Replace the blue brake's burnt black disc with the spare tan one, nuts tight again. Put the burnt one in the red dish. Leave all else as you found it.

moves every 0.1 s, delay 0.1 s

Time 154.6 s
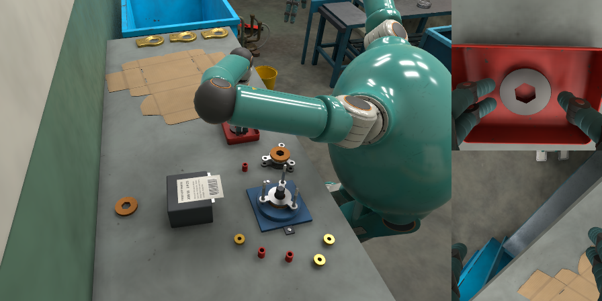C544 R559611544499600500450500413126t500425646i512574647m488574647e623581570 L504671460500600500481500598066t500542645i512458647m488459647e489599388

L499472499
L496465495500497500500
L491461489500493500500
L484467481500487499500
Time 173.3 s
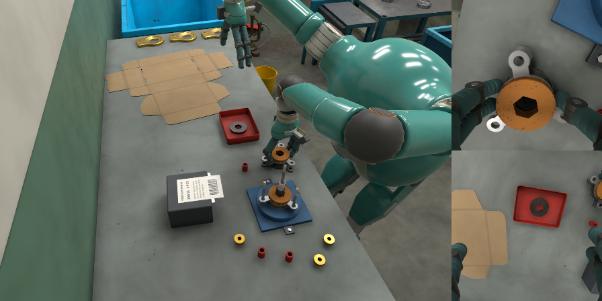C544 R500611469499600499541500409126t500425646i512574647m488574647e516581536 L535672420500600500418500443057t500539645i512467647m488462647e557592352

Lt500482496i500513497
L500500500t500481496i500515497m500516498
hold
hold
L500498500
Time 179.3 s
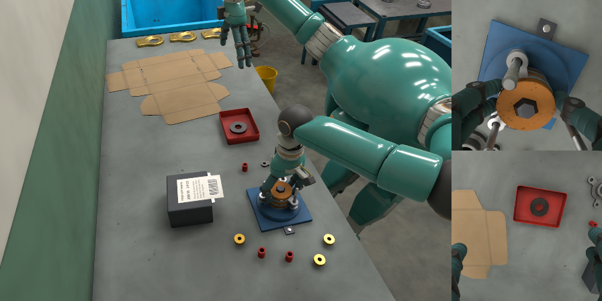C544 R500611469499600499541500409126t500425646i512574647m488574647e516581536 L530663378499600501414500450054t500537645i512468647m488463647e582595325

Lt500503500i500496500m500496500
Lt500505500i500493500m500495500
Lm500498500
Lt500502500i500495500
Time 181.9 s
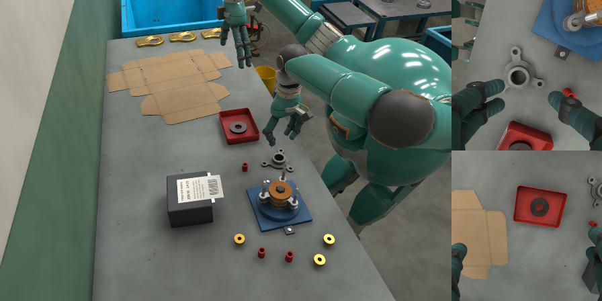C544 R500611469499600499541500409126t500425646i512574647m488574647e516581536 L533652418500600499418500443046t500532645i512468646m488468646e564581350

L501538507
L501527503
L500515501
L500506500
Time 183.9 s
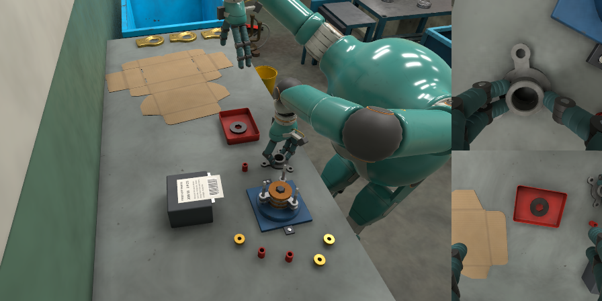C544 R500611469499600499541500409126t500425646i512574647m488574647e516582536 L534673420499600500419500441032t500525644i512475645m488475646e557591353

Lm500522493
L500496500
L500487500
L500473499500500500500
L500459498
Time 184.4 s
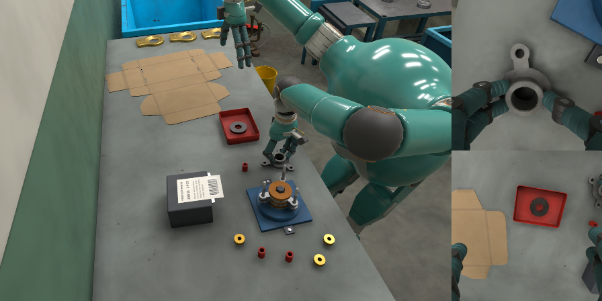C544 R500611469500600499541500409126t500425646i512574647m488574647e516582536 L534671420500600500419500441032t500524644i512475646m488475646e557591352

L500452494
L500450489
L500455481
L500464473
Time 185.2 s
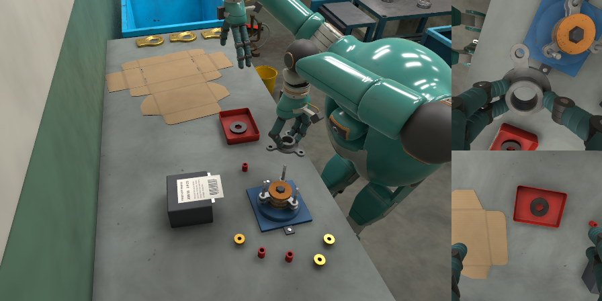C544 R500611469499600499541500409126t500425646i512574647m488574647e516581536 L534641402500600500419500442032t500524644i512475646m488475646e575580339

L501500448
L501499451
L501499459
L500499471
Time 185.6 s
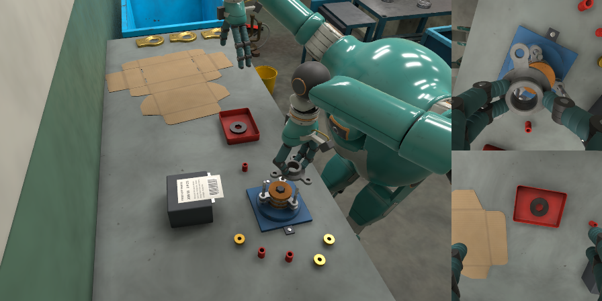C544 R500611469499600499541500409126t500425646i512574647m488574647e516581536 L535641379500600500419500442032t500524644i512475646m488475646e588585326

L500499483
L500499494
hold
hold
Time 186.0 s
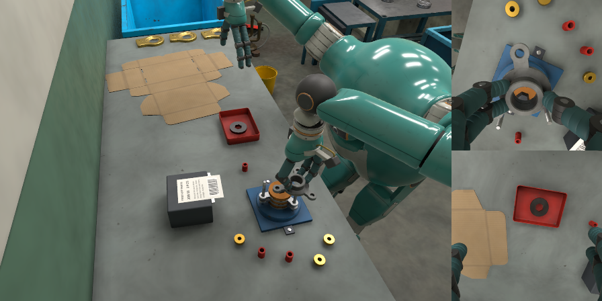C544 R500611469499600499541500409126t500425646i512574647m488574647e516581536 L535641370500600500419500442032t500524644i512475646m488475646e592587323

L500499500500501500500
L499499501
L496499507
L493499513
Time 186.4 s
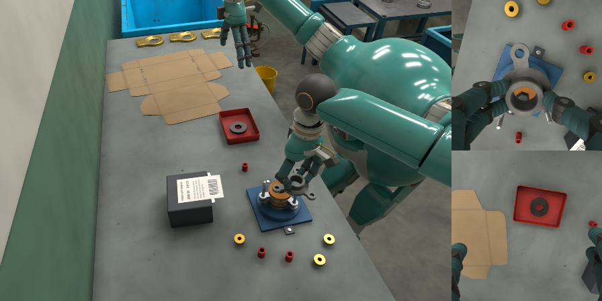C544 R500611469499600499541500409126t500425646i512574647m488574647e516581536 L534641370500600500418500443032t500524644i512475646m488475646e592587323

L489500518
L488501520e482494513
L491504516500501500500
L495506509
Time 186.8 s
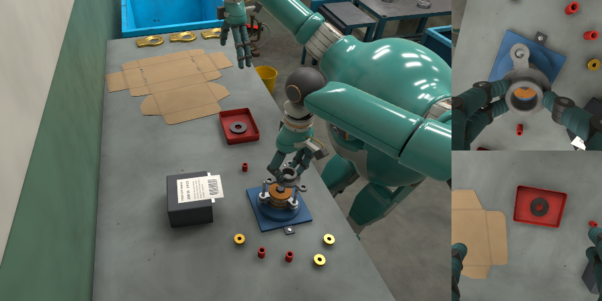C544 R500611469499600499541500409126t500425646i512574647m488574647e516581536 L530642377500600500418500443032t500524644i512475646m488475646e585585327

L498505503
hold
L500499500
Lt500474489m500523492
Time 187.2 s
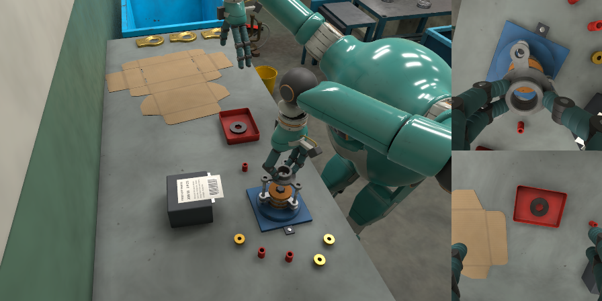C544 R500611469499600499541500409126t500425646i512574647m488574647e516581536 L529644380500600500418500443032t500524644i512475646m488475646e583586328

hold
L500501500
L499504499
L499506499
L500505500
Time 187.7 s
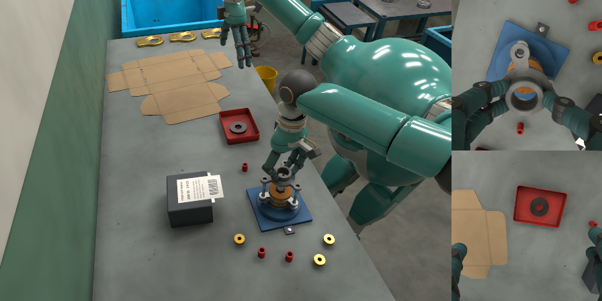C544 R500611469499600499541500409126t500425646i512574647m488574647e516581536 L529645380500600500418500443032t500524644i512475646m488475646e583586328

hold
L500500500
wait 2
L500506500
L500512501
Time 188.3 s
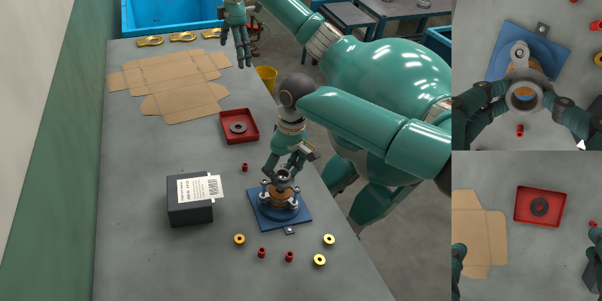C544 R500611469499600499541500409126t500425646i512574647m488574647e516581536 L529646379500600500418500443032t500524644i512475646m488475646e583587328

L500516501
L500516500
L500514500
L500510500
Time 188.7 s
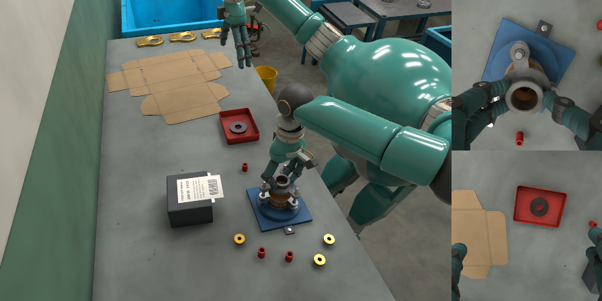C544 R500611469499600499541500409126t500425646i512574647m488574647e516581536 L529653380500600500418500443032t500524644i512475646m488475646e582590327

L500505501
hold
hold
L500500500t500480493i500517495m500518495
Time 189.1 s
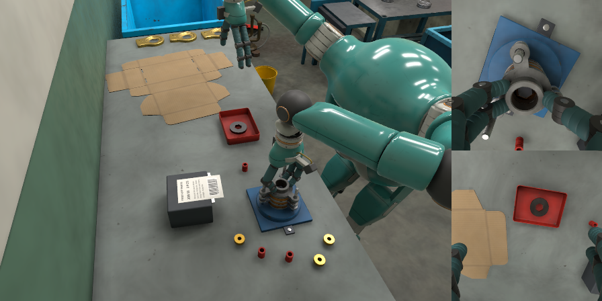C544 R500611469499600499541500409126t500425646i512574647m488574647e516581536 L529656380500600500418500443032t500524644i512475646m488475646e581591327

Lt500493498i500506499m500506499
Lt500501500i500499500m500499500
Lt500502500i500498500m500498500
Lt500502500i500497500m500497500
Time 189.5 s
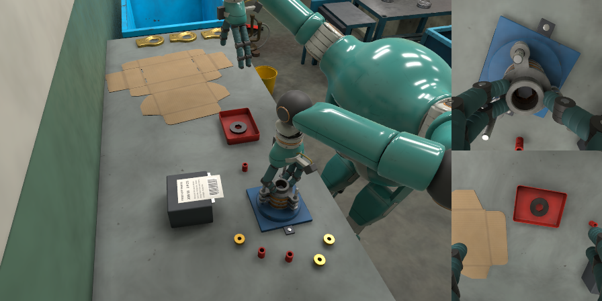C544 R500611469499600499541500409126t500425646i512574647m488574647e516581536 L529656380500600500418500443034t500526645i512474646m488475646e581591327

Lt500503500i500496500m500496500
Lt500503500i500496500
Lm500497500
Lt500503500m500498500
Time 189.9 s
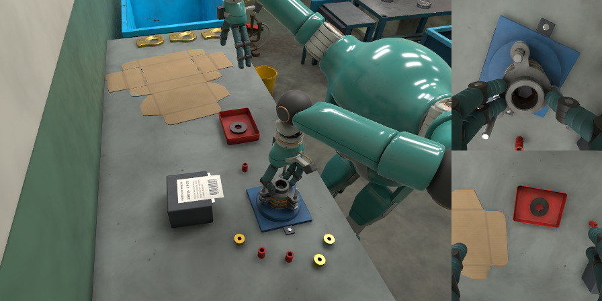C544 R500611469499600499541500409126t500425646i512574647m488574647e516581536 L529656380500600500418500443043t500530645i512469646m488470646e581591327

hold
Lt500503500m500499500
Lt500502501m500499500
L500498500
L500491500i500499500
L500483500
L500478500
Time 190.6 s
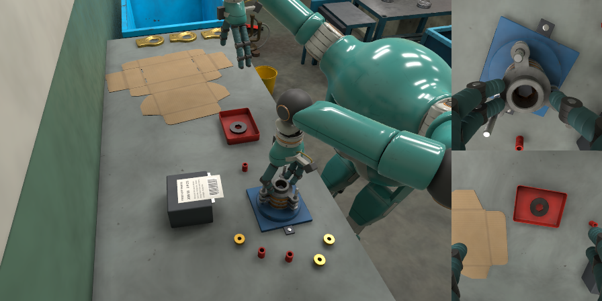C544 R500611469499600499541500409126t500425646i512574647m488574647e516581536 L529654380500600500418500443047t500533646i512469646m488468646e581590327

L499476498t500496500i500504500m500504500
L496480491500501500500t500495500i500510500m500505500
L492486481500502500500t500495500
L487492467500503499500t500495500i500504500m500505500e508501495
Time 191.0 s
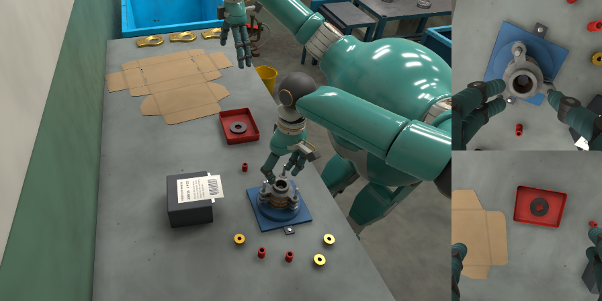C544 R500611469499600499541500409126t500425646i512574647m488574647e516581536 L528645378499600500417499444042t500530646i512471646m488471646e583587327

L483498457500504499500t500495500i500503500m500505500e507504494
L481502452500504500500t500495500
L481506452499504500500t500496499i500503500
L483516457499504500500t500487496i500510498m500509498
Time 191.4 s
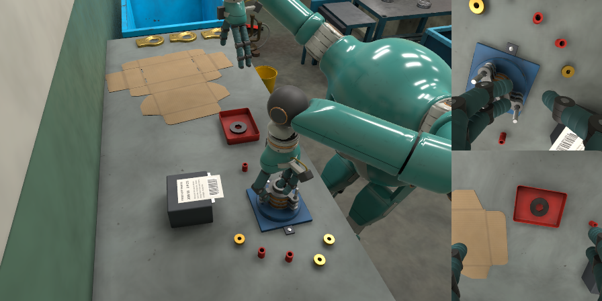C544 R500611469499600499541500409126t500425646i512574647m488574647e516581536 L521643361500600501414501448031t500525646i512477646m488476646e586589325

L485528465500503500500t500496499i500502500m500503500
L490538476500502500500t500502501i500498501m500500501
L495542487i500495501m500497501
L498534495
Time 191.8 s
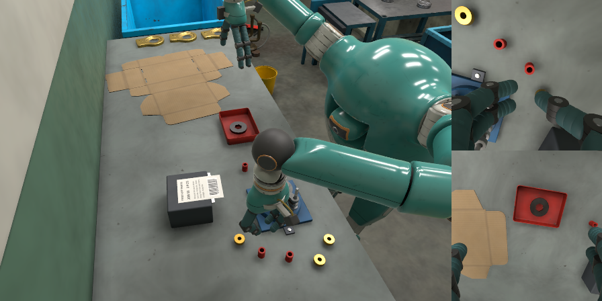C544 R500611469499600499541500409126t500425646i512574647m488574647e516582536 L514654345501600501412501452020t500518644i512481646m488480646e585597322

L499522499
L500511500
L500504500
hold
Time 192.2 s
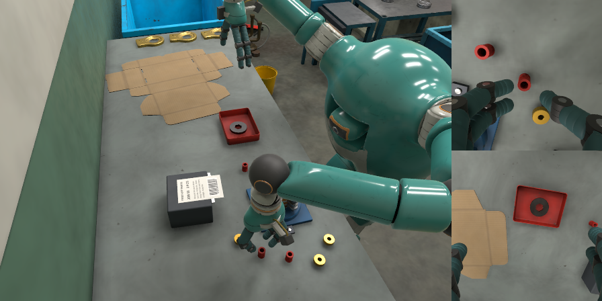C544 R500611469499600499541500409126t500425646i512574647m488574647e516582536 L514665344500600501412501453027t500523646i512478646m488478647e584601321

hold
L501505499
L502510498e502500499
L502513498499501501500
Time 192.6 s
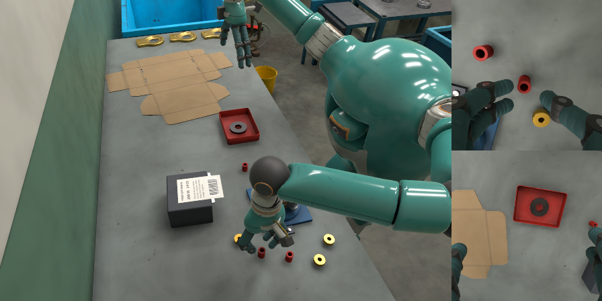C544 R500611469499600499541500409126t500425646i512574647m488574647e516581536 L514667343500600500412501452028t500523646i512478646m488478647e585602321

L500513500t500496500i500504500m500504500
L500513500500500500500t500492500i500508500m500507500
L500509500t500496499i500502499m500503499
L500505500t500497500i500502500m500503500
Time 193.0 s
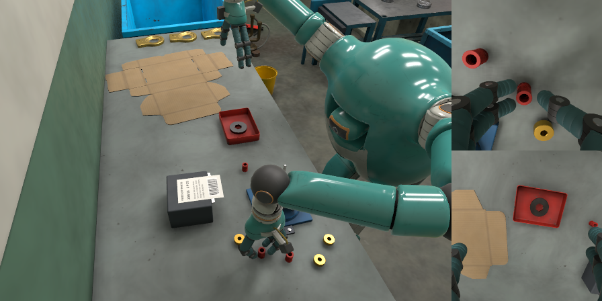C544 R500611469499600499541500409126t500425646i512574647m488574647e516581536 L514672343500600500412500453019t500518646i512482647m488482647e585603320

Lt500495500i500504500m500505500
Lt500496501i500503501m500504501
Lt500496500i500504500m500505500
Lt500499500i500501500m500501500
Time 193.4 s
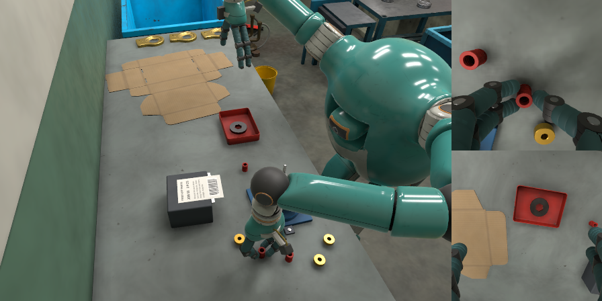C544 R500611469499600499541500409126t500425646i512574647m488574647e516581536 L514673343500600500412500453012t500514646i512485647m488486647e585603320

Lt500496498i500503499m500503499
Lt500495497m500504498
Lt500496498m500503498
L500499500t500495498i500503499m500505498
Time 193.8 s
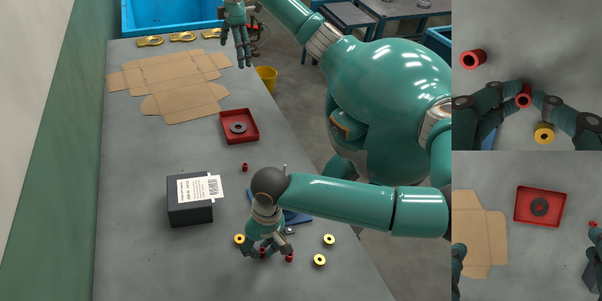C544 R500611469499600499541500409126t500425646i512574647m488574647e516581536 L514673343500600500412500453009t500513645i512487646m488486647e585603320

L500492500t500495499i500504499m500506498
L500483500t500494498
L501472501
L503463503m500506498
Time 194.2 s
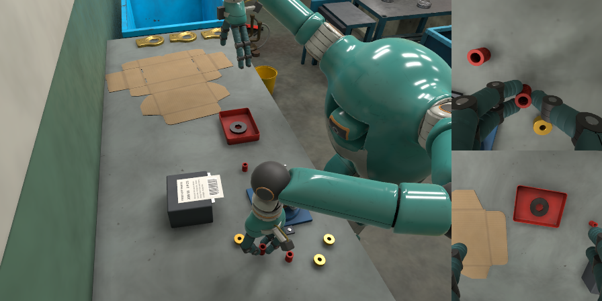C544 R500611469499600499541500409126t500425646i512574647m488574647e516581536 L514668343500600500412500453008t500512645i512487646m488487646e585602320

L506457508
L509456513
L514461521
L520469528e508481504
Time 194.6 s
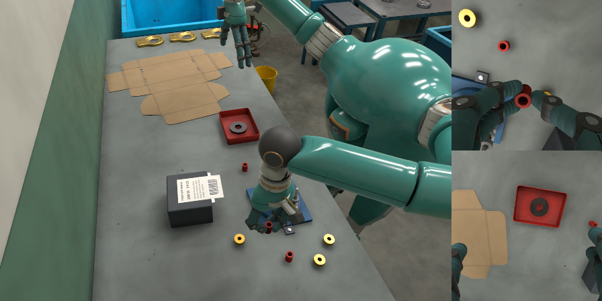C544 R500611469499600499541500409126t500425646i512574647m488574647e516581536 L518649348499600500412499453008t500512645i512487646m488487646e587595321

L524480534
L526490537
L526497536
L524500533
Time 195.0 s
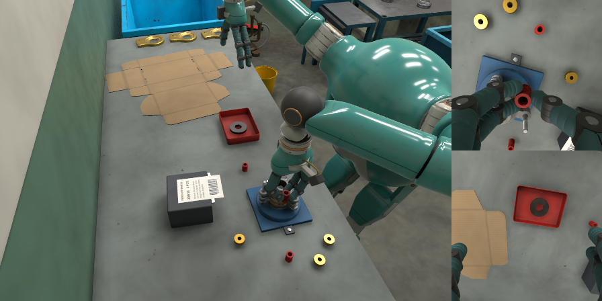C544 R500611469499600499541500409126t500425646i512574647m488574647e516582536 L528642363499600499412499453008t500512645i512487646m488487646e591589322

L518500526
L511500517
L505500508
hold
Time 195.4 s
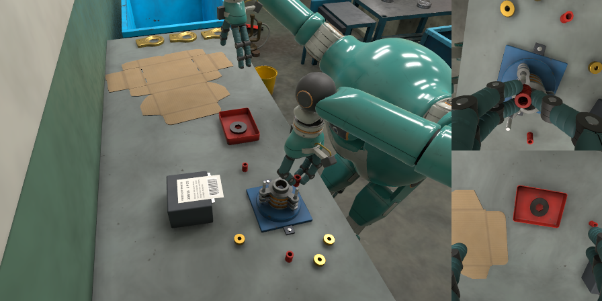C544 R500611469499600499541500409126t500425646i512574647m488574647e516582536 L536642373500600499412499453008t500512645i512487646m488487646e591587323

L500500500
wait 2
L502502497
L503505494
L502507495
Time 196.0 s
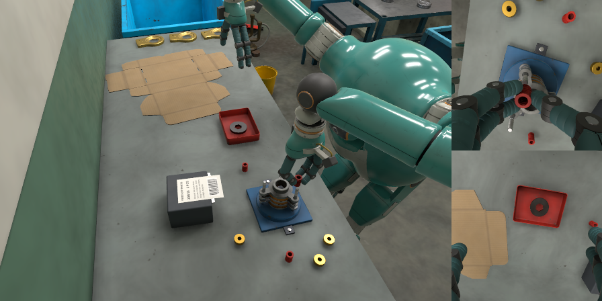C544 R500611469499600499541500409126t500425646i512574647m488574647e516582536 L536643372500600500412500453008t500512645i512487646m488487646e592587323

L501508498
L500510500
L500512500
L500513500t500495498i500504498e500502499
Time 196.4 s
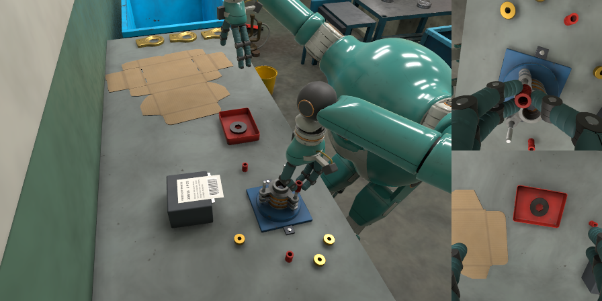C544 R500611469499600499541500409126t500425646i512574647m488574647e516582536 L537647371500600500412500453008t500512645i512487646m488487646e592589322

L500514500e500502499
L500514500e499503499
L500512500
L500507500
